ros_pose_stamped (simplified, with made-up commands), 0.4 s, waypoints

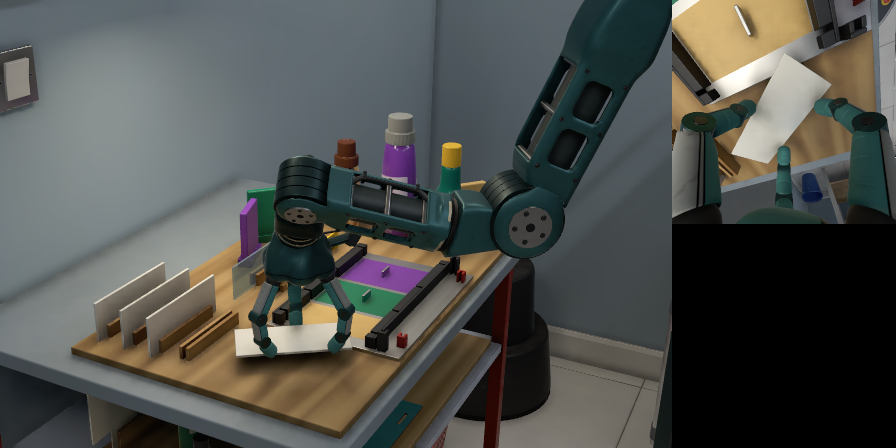R 470 -52 909, 0 0 -100, -8 100 0, 77, tips 0 -46 153, 42 24 153, -40 23 153. Base. Camera 489 1038 1519, -6 -92 -38, -100 6 0
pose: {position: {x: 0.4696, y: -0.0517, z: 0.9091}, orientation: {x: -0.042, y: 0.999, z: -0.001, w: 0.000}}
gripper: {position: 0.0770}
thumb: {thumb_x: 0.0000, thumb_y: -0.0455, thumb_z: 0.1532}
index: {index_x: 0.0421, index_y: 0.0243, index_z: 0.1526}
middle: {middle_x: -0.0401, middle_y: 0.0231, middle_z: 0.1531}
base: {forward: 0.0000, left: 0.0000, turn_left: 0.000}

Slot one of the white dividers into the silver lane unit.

pose: {position: {x: 0.3902, y: -0.1804, z: 0.9578}, orientation: {x: 0.146, y: 0.989, z: 0.007, w: -0.001}}
gripper: {position: 0.0624}
thumb: {thumb_x: 0.0000, thumb_y: -0.0370, thumb_z: 0.1521}
index: {index_x: 0.0405, index_y: 0.0229, index_z: 0.1524}
middle: {middle_x: -0.0363, middle_y: 0.0207, middle_z: 0.1527}
